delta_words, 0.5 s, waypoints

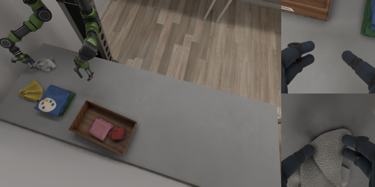R -953 1021 638, -3 100 5, -53 -6 85, 42, tips 0 -30 145, 12 29 146, -12 29 146. L -378 815 413, -11 91 -41, -96 0 27, 42, tips 0 30 146, 12 -29 146, -12 -29 147. Base. Camera 1835, 1 94 34, 100 -1 0

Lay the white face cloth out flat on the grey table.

R right 4 down 10 near 7 tipaway 0 open 1t500500500i500500499m500500500 L right 0 open 1t500500500i500500501m500499500 B500500500
